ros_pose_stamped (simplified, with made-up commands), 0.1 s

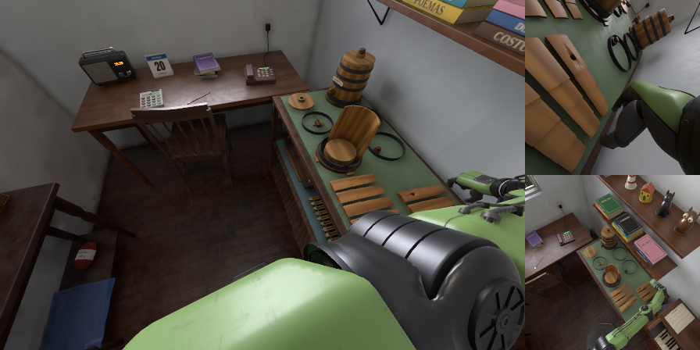R 99 -825 848, -11 -40 -91, 99 -9 -8, 34, tips 15 13 124, 15 81 125, 6 43 74, -10 40 66. Base. Camera 114 -29 1449, 50 -22 -84, -41 -91 0
pose: {position: {x: 0.0991, y: -0.8252, z: 0.8478}, orientation: {x: 0.717, y: 0.665, z: -0.181, w: 0.110}}
gripper: {position: 0.0340}
thumb: {thumb_x: 0.0150, thumb_y: 0.0130, thumb_z: 0.1245}
index: {index_x: 0.0146, index_y: 0.0806, index_z: 0.1253}
middle: {middle_x: 0.0062, middle_y: 0.0434, middle_z: 0.0744}
ring: {ring_x: -0.0100, ring_y: 0.0402, ring_z: 0.0658}
base: {forward: 0.0000, left: 0.0000, turn_left: 0.000}

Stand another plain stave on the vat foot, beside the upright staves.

pose: {position: {x: 0.0650, y: -0.8035, z: 0.8457}, orientation: {x: 0.742, y: 0.655, z: -0.118, w: 0.083}}
gripper: {position: 0.0335}
thumb: {thumb_x: 0.0151, thumb_y: 0.0130, thumb_z: 0.1245}
index: {index_x: 0.0146, index_y: 0.0807, index_z: 0.1253}
middle: {middle_x: 0.0062, middle_y: 0.0435, middle_z: 0.0737}
